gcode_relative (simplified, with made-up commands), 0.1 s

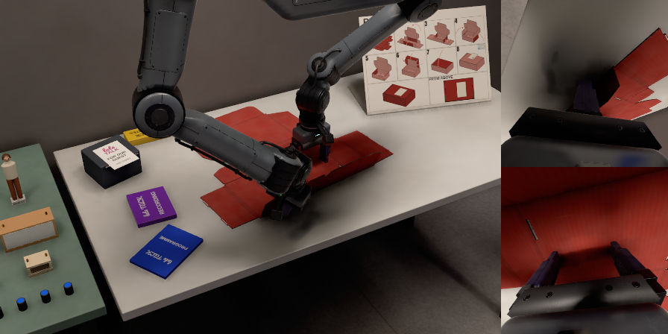R 244 -109 15, 0 0 -100, -24 97 0, 94. L 65 41 35, 38 -12 -92, 76 61 23, 0. Base. Camera -1036 553 1045, 76 -29 -59, -36 -93 -1

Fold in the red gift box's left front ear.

T1 G91 G1 X0.0 Y0.0 Z0.0 A0.0 B0.0 C0.0 S94.0
T2 G91 G1 X7.6 Y10.8 Z1.6 A-1.1 B0.6 C3.6 S0.0
